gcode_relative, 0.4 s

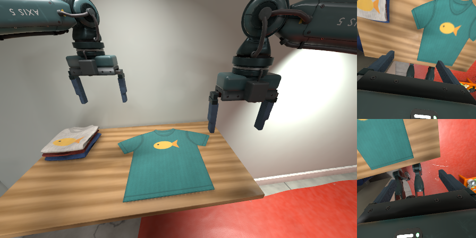R 378 -175 1041, 0 0 -100, 0 -100 0, 110. L 532 180 1067, 0 0 -100, 0 -100 0, 110. Base. Head -6 29. Camera 120 -9 1211, 87 -9 -48, -10 -99 0

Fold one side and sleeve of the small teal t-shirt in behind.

M100 (base) 90.7 -20.7 0.9
